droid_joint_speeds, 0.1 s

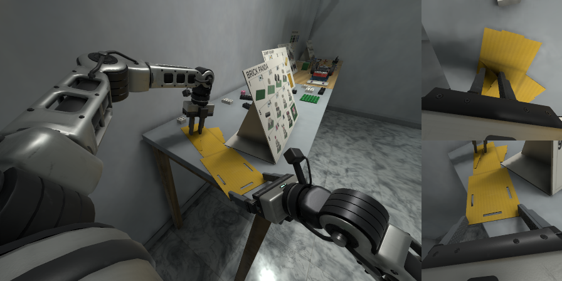R joints 47 17 -63 119 -137 63 15, 374 125 18, 30 76 -57, 93 -36 0, 110. L joints 109 51 -122 67 -74 91 -101, 483 425 18, -19 7 -98, 91 -36 -20, 29. Torso joints 255. Base. Head 38 36. Camera 107 53 345, 64 50 -58, 61 -79 0

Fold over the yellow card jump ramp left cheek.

[0.00, 0.01, 0.00, 0.00, 0.01, -0.01, 0.00, 0.00, 0.04, 0.09, 0.01, 0.16, -0.05, -0.10, 0.16, 0.76, 0.000, 0.000, 0.000, 0.00, 0.00, 0.00]
